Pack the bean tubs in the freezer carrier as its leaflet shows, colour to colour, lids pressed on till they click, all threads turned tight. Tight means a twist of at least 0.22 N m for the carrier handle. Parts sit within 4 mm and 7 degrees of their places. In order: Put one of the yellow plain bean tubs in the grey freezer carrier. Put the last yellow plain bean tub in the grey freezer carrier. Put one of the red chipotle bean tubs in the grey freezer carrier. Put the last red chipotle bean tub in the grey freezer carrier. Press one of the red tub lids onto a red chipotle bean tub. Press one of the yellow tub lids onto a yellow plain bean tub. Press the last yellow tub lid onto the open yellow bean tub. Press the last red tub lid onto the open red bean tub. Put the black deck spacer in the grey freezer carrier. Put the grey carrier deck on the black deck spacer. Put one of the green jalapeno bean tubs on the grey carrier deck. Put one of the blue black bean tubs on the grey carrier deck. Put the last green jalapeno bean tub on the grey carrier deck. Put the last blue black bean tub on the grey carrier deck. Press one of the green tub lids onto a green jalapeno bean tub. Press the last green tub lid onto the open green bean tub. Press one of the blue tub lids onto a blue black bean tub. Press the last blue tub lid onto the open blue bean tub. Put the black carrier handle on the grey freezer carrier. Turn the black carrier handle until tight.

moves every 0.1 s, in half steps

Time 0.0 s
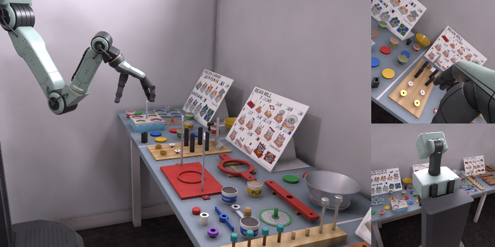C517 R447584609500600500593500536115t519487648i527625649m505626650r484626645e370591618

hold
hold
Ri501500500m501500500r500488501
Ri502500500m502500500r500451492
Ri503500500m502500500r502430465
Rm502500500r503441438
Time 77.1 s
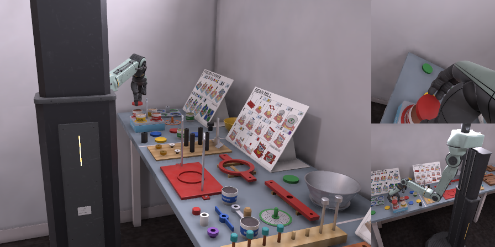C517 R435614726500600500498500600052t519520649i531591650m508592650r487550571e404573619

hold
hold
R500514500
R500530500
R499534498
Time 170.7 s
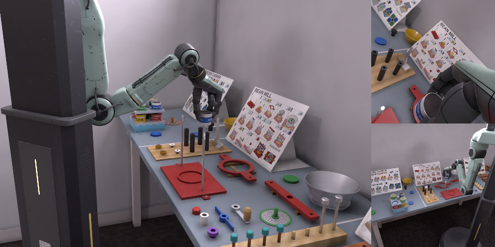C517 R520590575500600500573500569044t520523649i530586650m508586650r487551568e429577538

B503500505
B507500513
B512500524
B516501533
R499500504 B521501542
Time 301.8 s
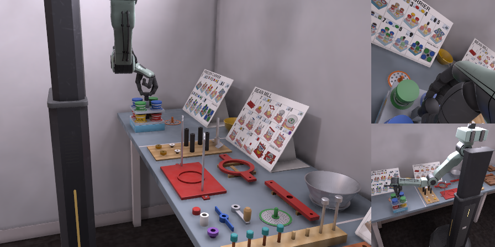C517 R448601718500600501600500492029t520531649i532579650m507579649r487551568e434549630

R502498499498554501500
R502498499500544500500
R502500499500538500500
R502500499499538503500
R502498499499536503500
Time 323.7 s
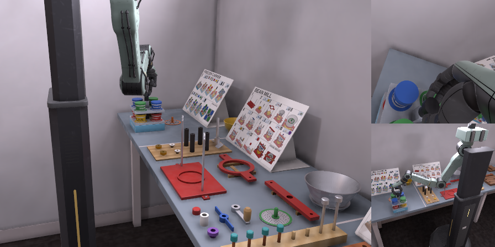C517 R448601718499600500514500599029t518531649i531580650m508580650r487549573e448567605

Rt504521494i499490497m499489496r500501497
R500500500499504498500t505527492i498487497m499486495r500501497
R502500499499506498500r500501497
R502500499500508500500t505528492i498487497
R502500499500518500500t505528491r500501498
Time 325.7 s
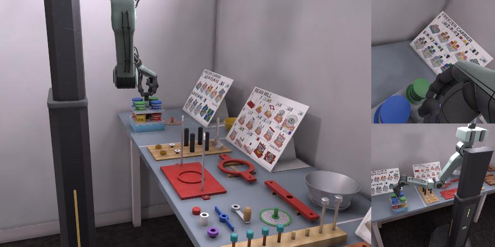C517 R448601719500600500581500558027t516532648i532578650m508579650r487552568e439562614

R502500499500538500500
R502500499500568500500t513528491i497487496
R502500499500562500500
R502500499498532501500
hold
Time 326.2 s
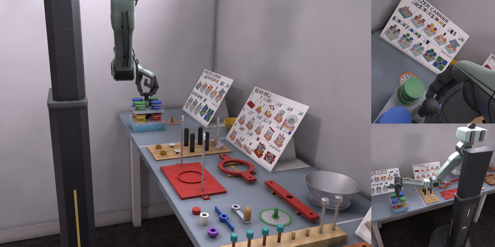C517 R448601719500600500597500524027t513533648i532578650m507579650r487552568e436555623

Rt517528491
hold
R500500500500514500500
R499500503500534500500t516529490i496485495m500489495
R499500504500536500500
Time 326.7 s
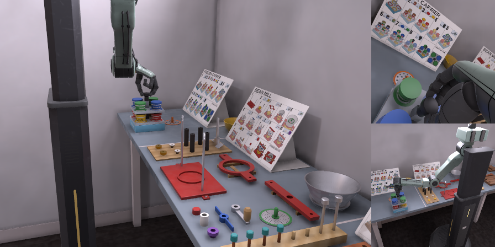C517 R449601718500600500600500509026t514533648i532579650m507576649r487552568e435553626

R499500504500520500500
Rt519529490m500491496
hold
hold
R500498506t510515497i498491498m500496499
Rt499500500i500499500m500500501
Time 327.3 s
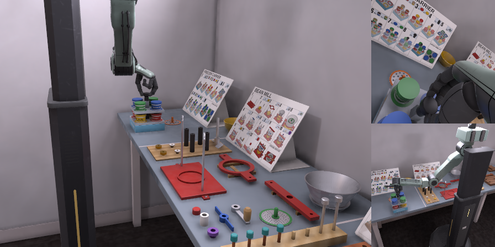C517 R449601717501600500600499504026t515533648i531580650m508575648r487552568e434551628

Rt500499500i500501500m500501500
R498498507
Rt502500500i500501500m500501500
Rt502500500i500501500m500501500
Rt502496500i500505500m500505500r500500501
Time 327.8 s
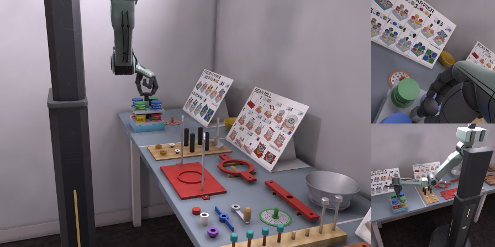C517 R449601718501600500600499503031t513530648i531582650m508578649r487552568e434550629

R499496503t504492500i500508500m500511500r500498505
R499484503t505489500i500510500m500516500r500497508
R500472500i500509500m500512501r500497508
R500458500i500505500m500506501r500499506
R499448498i500501500r500500504
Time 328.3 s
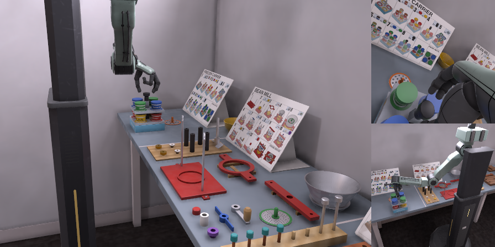C517 R449595718500600500600500503056t519518648i531594650m508594650r487548577e434550629

R500446500t501500500
R500452500
R502460499r500500501
R500470500
R500484500
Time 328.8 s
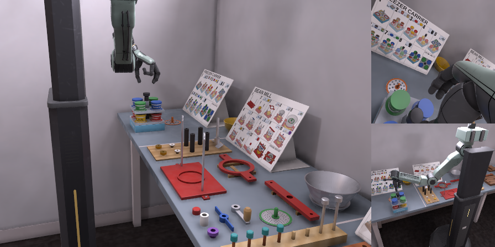C517 R449583718500600500600500503056t520518648i531593650m508594650r487549580e434548631

hold
hold
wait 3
R498500501
hold
hold
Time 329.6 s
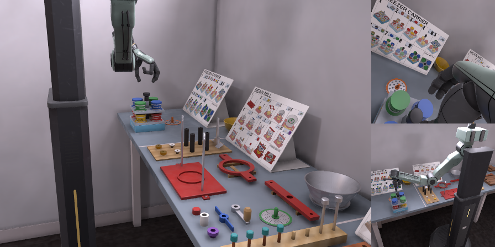C517 R448583719500600500600500503056t520518648i531593650m508594650r487549580e434547632

hold
hold
hold
hold
hold
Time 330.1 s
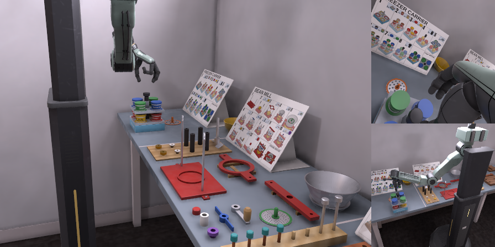C517 R448583719500600500600500503056t520518648i531593650m508594650r487549580e434547632

hold
hold
hold
hold
hold
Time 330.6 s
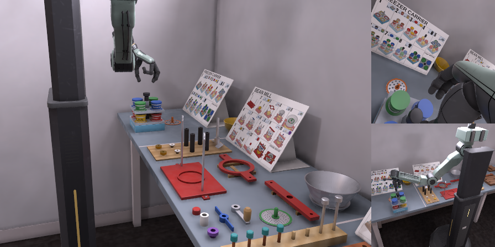C517 R448583719500600500600500503056t520518648i531593650m508594650r487549580e434547631

done
